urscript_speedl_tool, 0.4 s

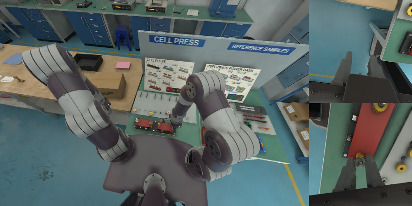R 136 733 255, 0 100 0, -31 0 95, 23. L -330 647 331, 0 100 0, 98 0 -19, 35. Base. Camera 1639, 0 85 53, 100 0 0

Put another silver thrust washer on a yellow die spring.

speedl(in_tool([0.000, 0.000, 0.000, 0.00, 0.00, 0.00]), a=5) # right
rq_move(161) # right
speedl(in_tool([0.000, 0.000, 0.000, 0.00, 0.00, 0.00]), a=5) # left
rq_move(161) # left
set_base([0.000, 0.000, 0.000])
